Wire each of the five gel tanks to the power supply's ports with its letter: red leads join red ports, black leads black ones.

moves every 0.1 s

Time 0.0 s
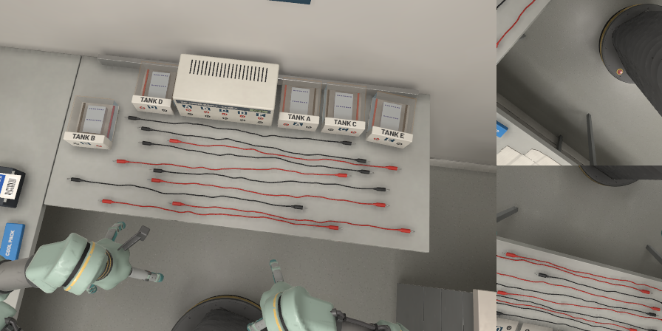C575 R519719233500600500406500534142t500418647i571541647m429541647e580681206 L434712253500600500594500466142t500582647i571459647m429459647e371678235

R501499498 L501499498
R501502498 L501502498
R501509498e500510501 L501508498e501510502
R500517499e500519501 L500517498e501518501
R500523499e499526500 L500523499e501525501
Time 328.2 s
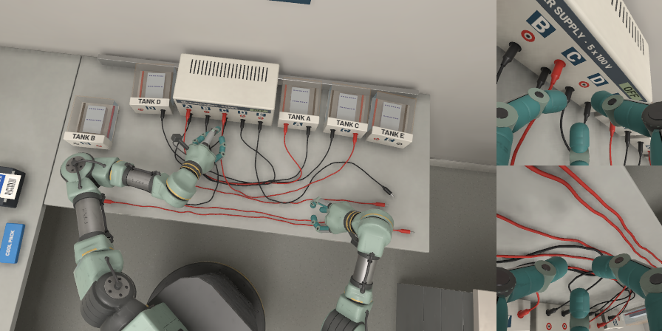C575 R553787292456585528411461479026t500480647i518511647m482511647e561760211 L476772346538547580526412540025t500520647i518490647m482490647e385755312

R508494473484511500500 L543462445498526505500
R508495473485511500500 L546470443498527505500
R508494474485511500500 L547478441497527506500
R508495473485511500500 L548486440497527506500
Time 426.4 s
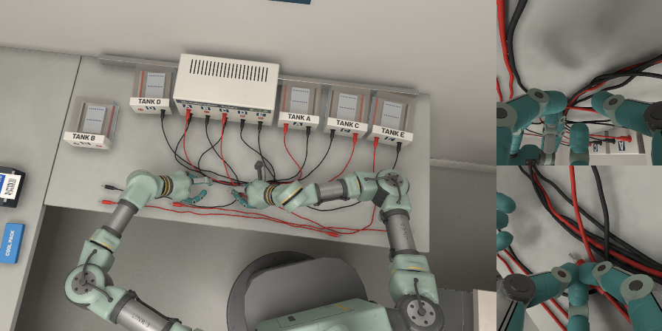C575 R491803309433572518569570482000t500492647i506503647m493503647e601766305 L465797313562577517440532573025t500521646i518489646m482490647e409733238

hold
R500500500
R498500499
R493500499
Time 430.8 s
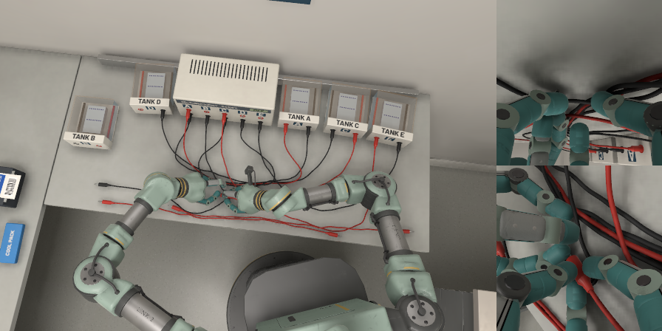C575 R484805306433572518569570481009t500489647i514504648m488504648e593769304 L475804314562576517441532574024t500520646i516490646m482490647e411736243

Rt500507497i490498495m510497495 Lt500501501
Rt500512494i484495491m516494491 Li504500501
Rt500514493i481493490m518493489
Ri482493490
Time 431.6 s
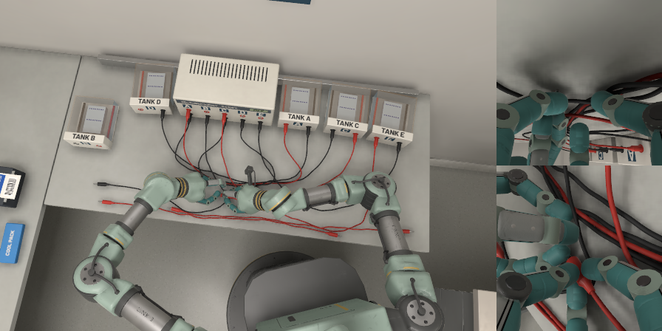C575 R484806306433572519569570481006t500491646i512504647m490503647e593769304 L475804314562576517441532574024t500520647i516490646m482490647e411736243

R501498499 L497496500
R501495499 L493492501
R501489499 L488487503
R501484499 L485482504i502500500
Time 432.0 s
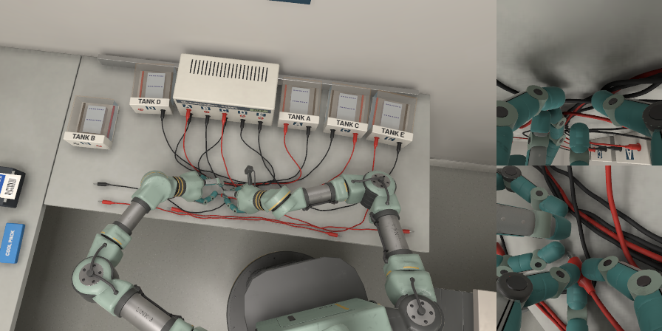C575 R484804306433572519569569480005t500492646i512504647m490504647e592768304 L472803314562577517441532574028t500521647i522490648m482490647e411736242

R501478498 L484480504i498500499
R501476498e498488506 L485480503i497500499
R501478499 L488484502t500500499i497500499
R501481499 L491488502
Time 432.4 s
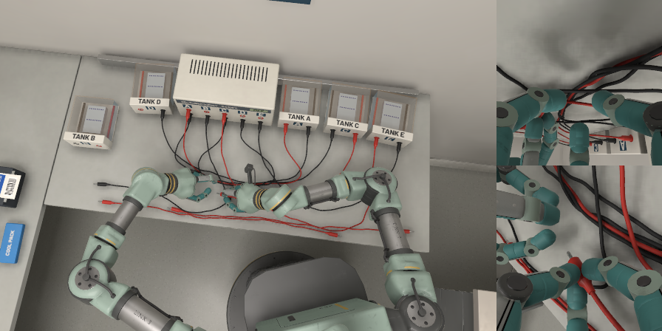C575 R484798306433572519569570480005t500492646i512504647m490504647e592765306 L467797315562576517441532574026t500521647i519490647m482490647e410733241

hold
hold
R501496499
hold
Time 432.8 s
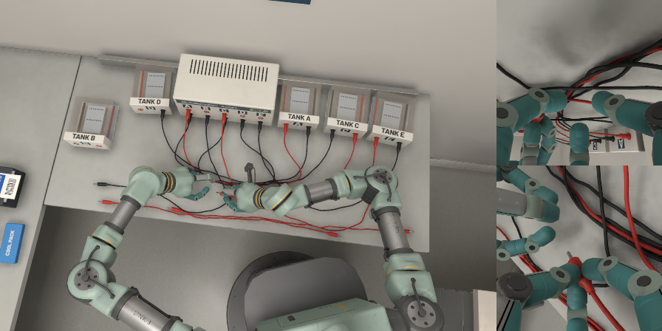C575 R484796306433572519569569480005t500492646i512504647m490504647e592763307 L467796316562576517441532574026t500521646i518490647m482490647e410733240

L501498499
hold
R502499500500501500500 L501498499
R505497505502507501500 L500496497
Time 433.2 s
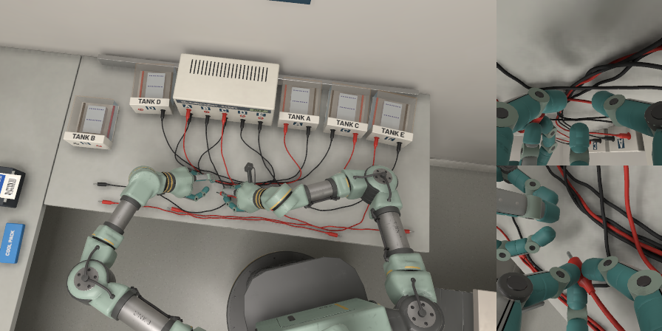C575 R484796306433572519569569480005t500492646i512504647m490504647e592763307 L466796316562576517441532574026t500521646i518490647m482490647e410733240

R508496511504514502500 L499494496
R512494518505520503500 L497493493
R515492523506523504500 L496493490e497495495
R517491526506525505500 L495493488
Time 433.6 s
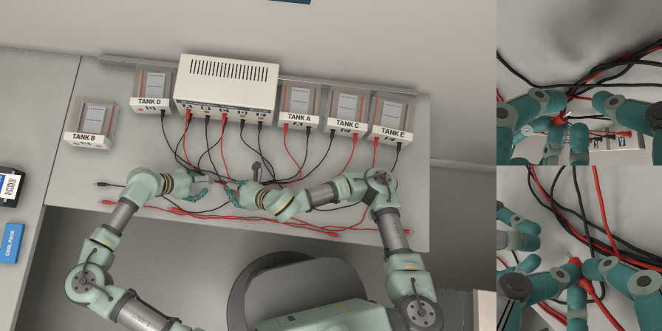C575 R486795311436569532564572472005t500492646i512504647m490504647e592765306 L466795314562576517441532574026t500521646i518490647m482490647e409732239

R517490528507525505500 L494493486
R517491529507526505500 L494493486
R517491528507525504500 L494494485
R517491528507525504500e491515493 L494494485
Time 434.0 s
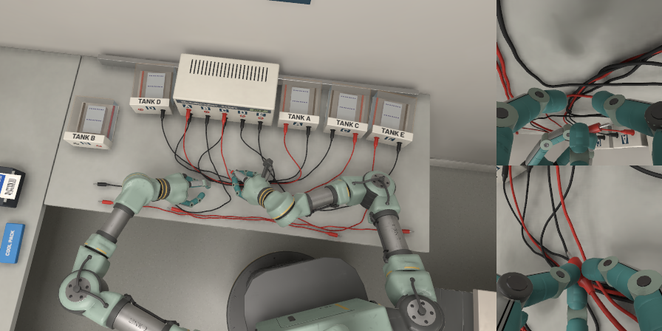C575 R491792320444563553551577462005t500492646i512504647m490504647e592768304 L463793310562576517441532574026t500521646i518490647m482490647e407730235

R517490528507525504500 L494494484
R517491528506525504500 L494493484
R517491529506526504500 L493493484
R517492529506526504500 L493493484
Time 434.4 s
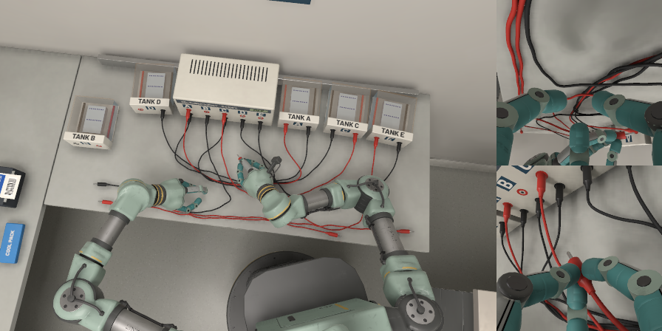C575 R497790331459557571535582455005t500492646i512504647m490504647e588772302 L461792305562577517441532574026t500521646i518490647m482490647e405730230

R516492529507525504500 L493494484
R516493530507525504500 L494494484
R516493530507525504500 L494493485
R516495530507525504500 L494493485
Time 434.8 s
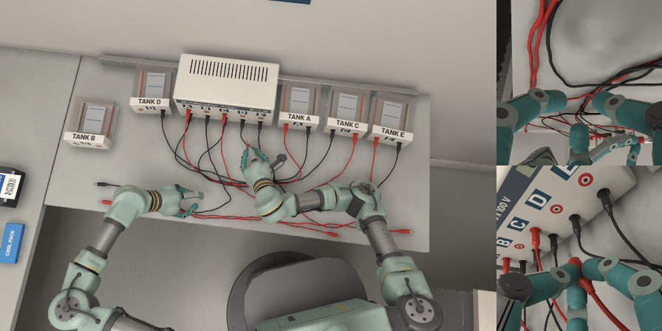C575 R501788339475551582522586453005t500492646i512504647m490504647e583776299 L459791301562577517441532574026t500521646i518490647m482490647e403729225

R516496530507525504500 L494494486
R515500531507525504500 L495495487
R513504530506525504500 L496495488
R511510528506523504500 L497495490
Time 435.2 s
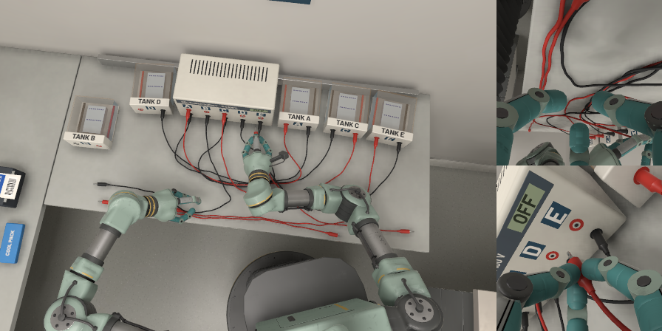C575 R506788351498544590504590456005t500492646i512504647m490504647e577778296 L457789297562577517441532574026t500521646i518490647m482490647e402729221

R508515524505519503500 L497495491
R506513516504513502500
hold
hold
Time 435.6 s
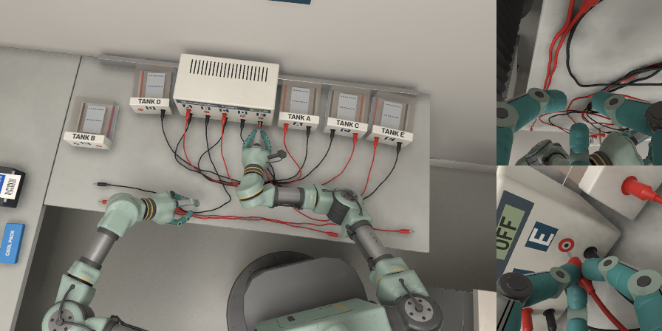C575 R508792356510540591496591460005t500492646i512504647m490504647e572779294 L456788295562576517441532574026t500521646i518490647m482490647e401729219

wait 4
L501499499
R500499499
hold
hold
hold
R501497502498500501500
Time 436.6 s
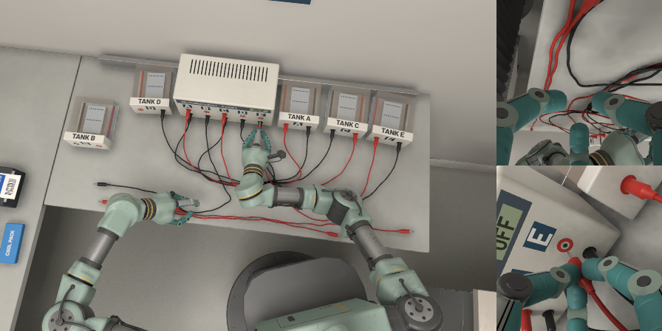C575 R508792356510540591496592460005t500492646i512504647m490504647e571779294 L456788295562576517441532574026t500521646i518490647m482490647e401729219

R501496504496500501500
R502495506495500501500
R502496506494501501500
R502497506
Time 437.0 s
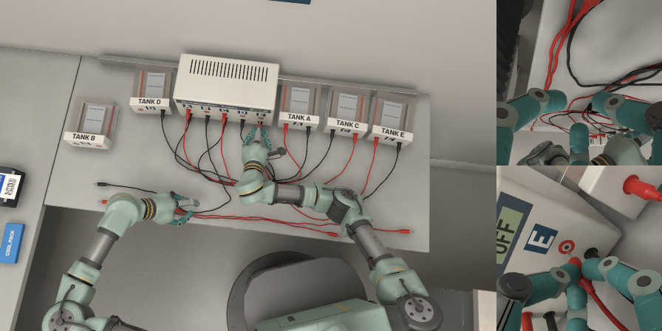C575 R508792357510544589495590457005t500492646i512504647m490504647e571778295 L456788295562576517441532574026t500521646i518490647m482490647e401729219

R502497507
R502498507499500500500
R502498507
R503499507
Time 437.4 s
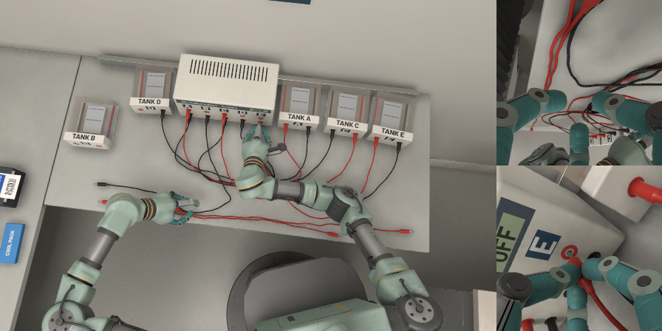C575 R508791360510546588495589454005t500492646i512504647m490504647e570776296 L456788295562576517441532574026t500521646i518490647m482490647e401729219

R502498507
R503498507
R503498508
hold
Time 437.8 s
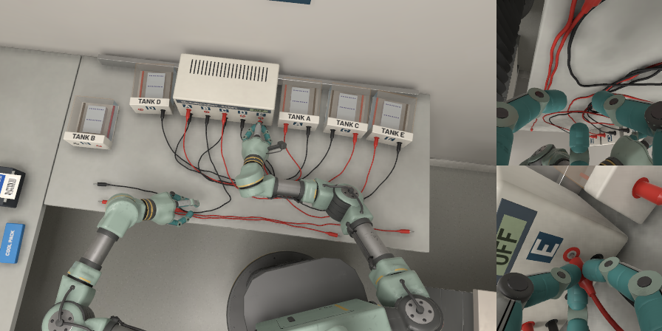C575 R508791361510547588495588454005t500493645i512505647m489504647e571775297 L456788295562576517441532574026t500521646i518490647m482490647e401729219

hold
hold
hold
Rt500505498i491495496m509495496
R502499502t500500499i499500500m501500500
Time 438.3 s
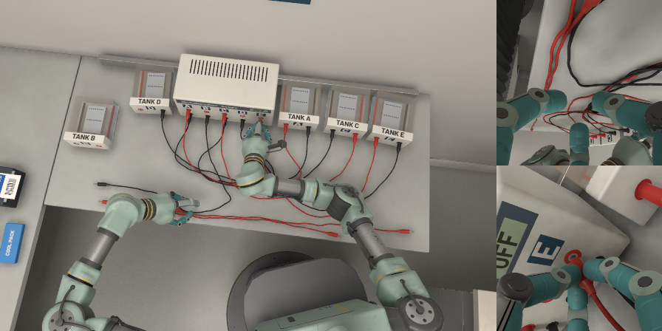C575 R508791362510547588495588454006t500493646i512506647m489505647e571775297 L456788295562576517441532574026t500521646i518490647m482490647e401729219

Rt500498500i501501500m499501500
R502499500t500497500i502501500m498501500
R502499495502500500500t500496500i503502499m497502499
R502498489504500500500t500499500i499500499m500500499
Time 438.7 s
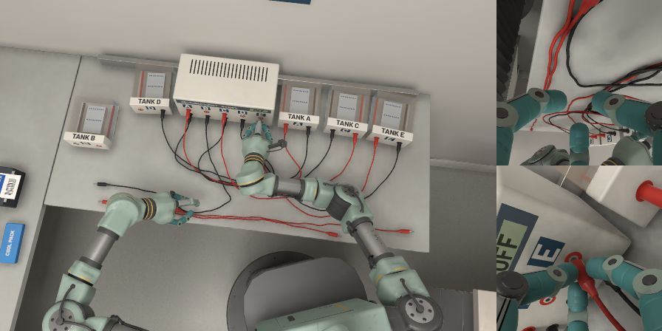C575 R508791362510546588495589454011t500490645i515507647m487506647e571775297 L456789296562577517441532574026t500521646i518490647m482490647e401729219

R501498486505499500500i499500500 L501498498
R500498485505499500500t500501501i496499500m505499500
R500499489504499499500i495498500m505499500
Ri495498500
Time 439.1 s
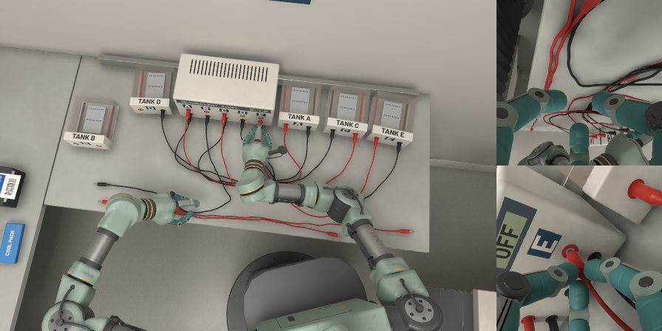C575 R508791358510542590496591459006t500490646i511506647m491505647e572777295 L456788295562576517441532574026t500521646i518490647m482490647e401729219

R501499497t500505498i492496496m507496496
R501499500t500500501i498499500m501500500
R502498502t500499501
R502498504
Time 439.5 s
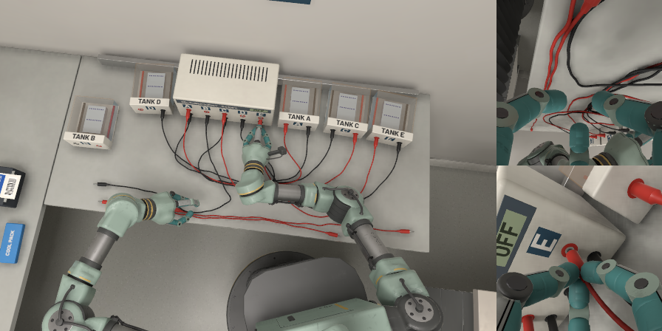C575 R508791358510541591496591459004t500491647i509505647m491505647e572778295 L456788295562577517441532574026t500521646i518490647m482490647e401729219

R504498507i499500500
R505499509
R506499511
R507499512i499498500m501499500
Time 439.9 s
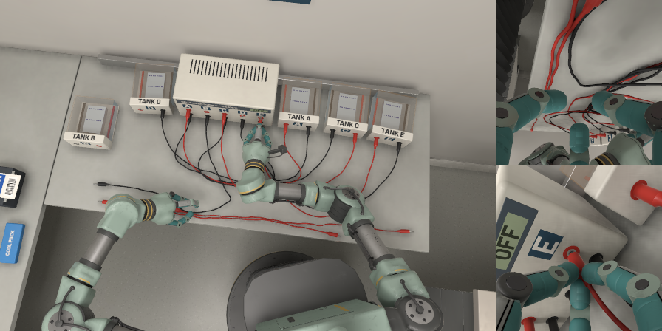C575 R508791359509541591496591459005t500491647i508507647m491506647e572777296 L456788295562576517441532574026t500521646i518490647m482490647e401729219

R506499512
R506499512i499497500m501498500
Ri499496500
R506500511501501500500m501497500
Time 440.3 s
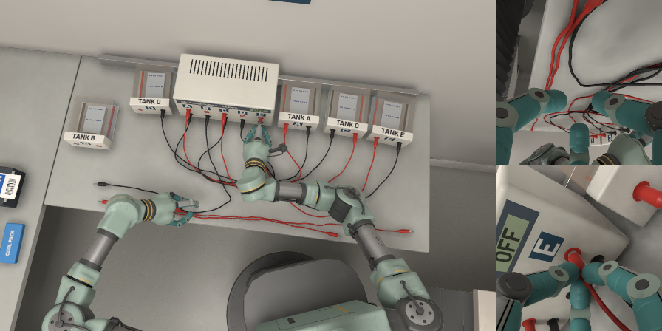C575 R508791360509542590496591459005t500491647i508507647m491506647e572776296 L456788295562576517441532574026t500521646i518490647m482490647e401729219

hold
Ri499495499
R505499507
hold
R504499506t500496500i503498500m498500500
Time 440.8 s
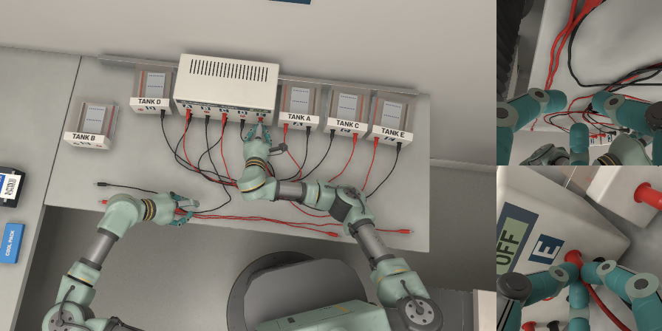C575 R509791361509542591496591459004t500491647i508505647m491505647e573776297 L456788295562576517441532574026t500521646i518490647m482490647e401729219

R503499502500500500500t500489500i510502500m490504500
R501498497i512503500m489505500
R499497492i512504500m488505500
R498493486499499501500i504504500m494504500 L502498499501501501500
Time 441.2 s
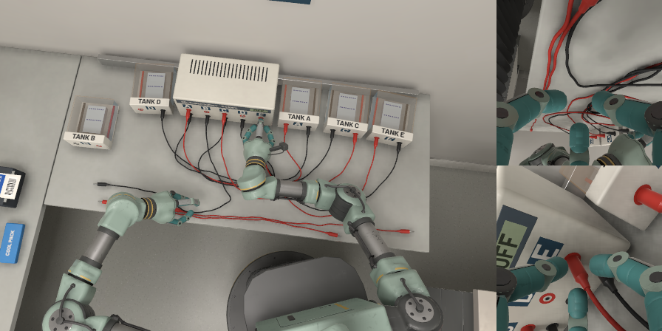C575 R509791361509542590496591458026t500480647i520508646m481510646e573776297 L456789296562577517441532574026t500521646i518490647m482490647e401729219

R500478485497499502500i500502501m500501501e497499500 L508496500505505503500e501496505
R504461488493499504500i498501501m502500501e496493504 L515494503510510506500
R511446494488499505500e495486508 L524493507514514508500
R518437500484499507500 L529492510516515509500
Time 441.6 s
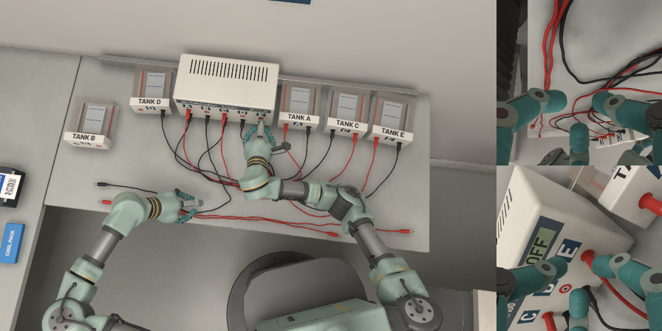C575 R510781357507549587493587452026t500480647i519510647m481510647e572776297 L460788297559578518447521582026t500521646i518490647m482490647e402728220

R529437506481499507500 L532491510517516510500
R539443510480499508500 L533491510518516510500
R549463513480498508500 L533490510518516510500
R554486515480498508500 L532491510518516509500
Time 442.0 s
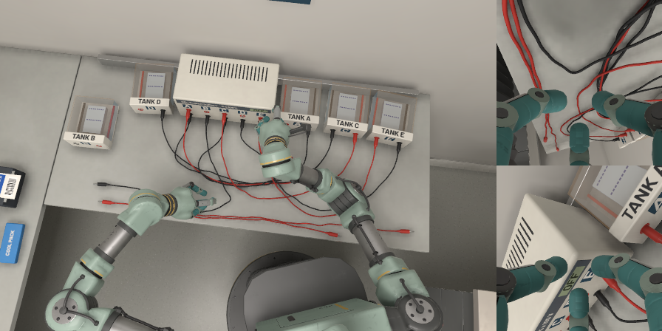C575 R520766360501566575487574434026t500480647i518510647m482510647e571771299 L469785300554581523460500592026t500521646i518490647m482490647e403727225

R550511514480498508500 L529492509518516509500
R541526511480499508500 L525493508517516509500
R526525507485499506500 L518495505512512507500
R514515503 L510496502
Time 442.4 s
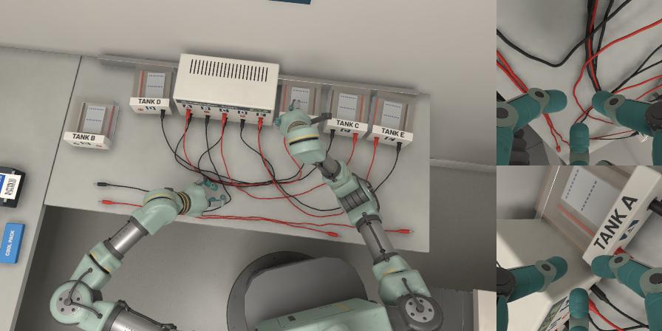C575 R532772364495578562484560422026t500480647i518510647m482510647e578773300 L476784303551581528474484595026t500521646i518490647m482490647e405727230

hold
hold
R502499498 L501498499501500500500
hold
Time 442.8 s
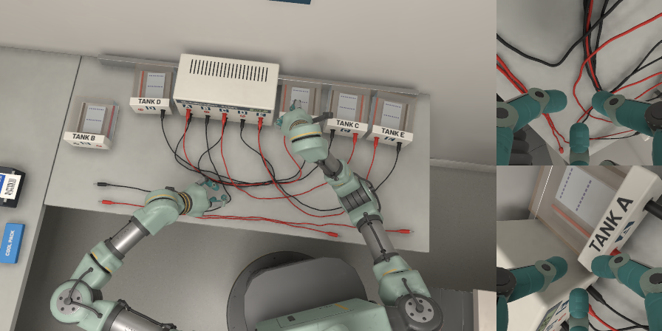C575 R532774364494580559484558420026t500480647i518510647m482510647e579773300 L476784303551581528477481596026t500521646i518490647m482490647e405726230

hold
hold
B498501495
L501499499 B496503485
B492506473
